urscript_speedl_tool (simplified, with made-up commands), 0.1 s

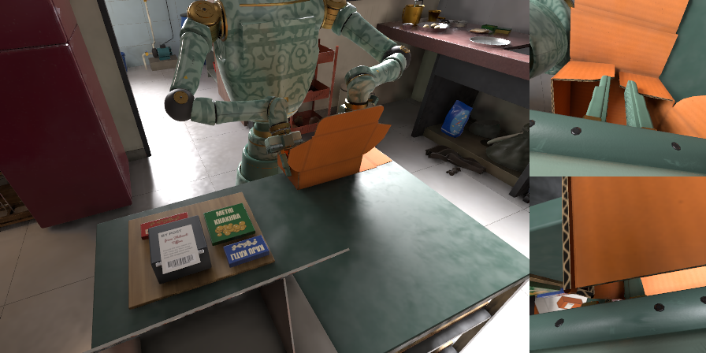R 75 556 741, 24 74 -63, 93 1 37, 13. L 277 520 848, 2 100 -1, 36 -2 -93, 20. Base. Camera 1412, -1 61 79, 100 2 0

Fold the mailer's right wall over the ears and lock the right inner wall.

right: speedl(in_tool([0.018, 0.003, 0.030, 0.00, 0.00, 0.00]), a=5)
right: rq_move(225)
left: speedl(in_tool([0.000, 0.000, 0.000, 0.00, 0.00, 0.00]), a=5)
left: rq_move(209)
set_base([0.000, 0.000, 0.00])
